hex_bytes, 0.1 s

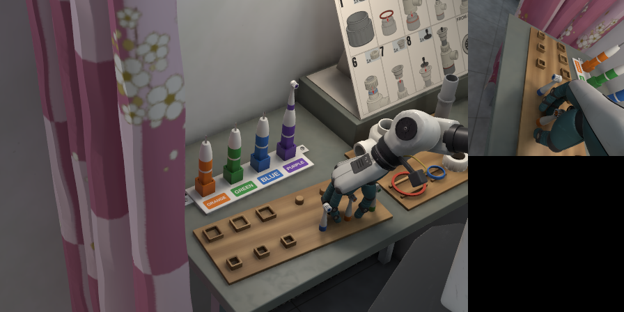R 267 1105 1092, 0 100 0, -99 0 -11, 28, tips 15 25 125, 24 68 125, 6 68 126, -10 40 66, -22 39 60. Base. Camera 1930, 2 66 75, 100 -4 0

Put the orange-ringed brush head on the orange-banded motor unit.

800800800800800800BCD80082F8008007D88008007D67FB800800800800800800800800800
